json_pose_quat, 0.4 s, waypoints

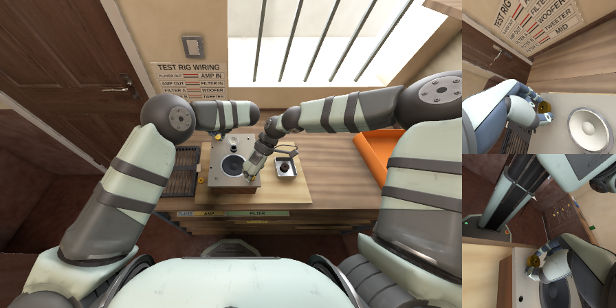R 381 -79 124, 0 1 -100, -73 69 0, 13, tips 12 22 105, 13 58 105, 5 36 61, -8 33 55. L 575 57 124, -1 1 -100, -64 -77 0, 13, tips 13 -22 104, 12 -58 105, 5 -36 62, -8 -34 55. Base. Head 0 55. Camera 128 -1 636, 57 0 -82, 0 -100 0
{"right": {"position": [0.381, -0.079, 0.124], "rotation": [0.003, -0.396, 0.918, 0.002], "gripper": 0.013, "thumb": [0.012, 0.022, 0.105], "index": [0.013, 0.058, 0.105], "middle": [0.005, 0.036, 0.061], "ring": [-0.008, 0.033, 0.055]}, "left": {"position": [0.575, 0.057, 0.124], "rotation": [0.002, -0.941, 0.339, 0.007], "gripper": 0.013, "thumb": [0.013, -0.022, 0.104], "index": [0.012, -0.058, 0.105], "middle": [0.005, -0.036, 0.062], "ring": [-0.008, -0.034, 0.055]}, "base": [0.000, 0.000, 0.000], "head": [0.002, 0.960]}

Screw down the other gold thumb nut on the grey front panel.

{"right": {"rotation": [0.003, -0.355, 0.935, 0.003], "gripper": 0.000, "thumb": [0.014, 0.034, 0.102], "index": [0.015, 0.047, 0.103], "middle": [0.005, 0.036, 0.060], "ring": [-0.008, 0.034, 0.053]}, "left": {"rotation": [0.001, -0.925, 0.380, 0.007], "gripper": 0.000, "thumb": [0.013, -0.032, 0.102], "index": [0.014, -0.048, 0.102], "middle": [0.005, -0.036, 0.060], "ring": [-0.008, -0.034, 0.053]}}
